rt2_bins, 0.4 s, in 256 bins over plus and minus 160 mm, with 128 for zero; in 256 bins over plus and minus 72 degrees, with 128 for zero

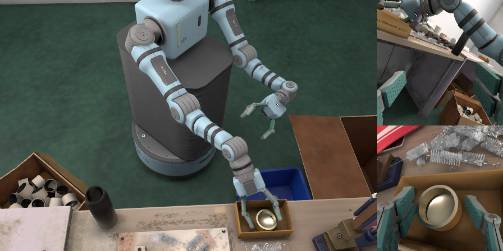R 721 -367 44, 77 -25 -59, -53 -77 -36, 73. L 499 -99 42, 0 -100 0, -87 0 50, 95. Camera 782 -798 1022, -38 44 -81, 74 67 1

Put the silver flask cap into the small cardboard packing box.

0 127 128 151 129 129 128 100 128 128 128 128 128 128 54
